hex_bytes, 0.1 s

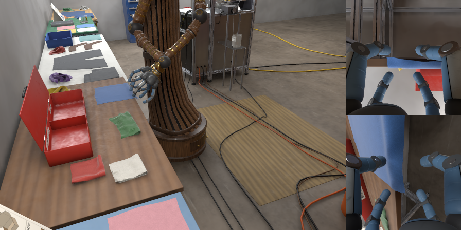R -259 751 1552, -66 71 -25, 72 50 -48, 104, tips 0 -62 179, 61 0 179, 0 62 179, -62 0 179. L -306 754 1726, -79 55 -28, 60 59 -53, 80, tips 0 50 179, 49 0 179, 0 -50 179, -49 0 179. Base. Camera 1599, -2 51 86, 100 3 0

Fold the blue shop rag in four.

7ED7E38168008008007858008008007F48008058007EE7FD8008008007F37EA82080080080097A800800800800800800800800800800800800800800800
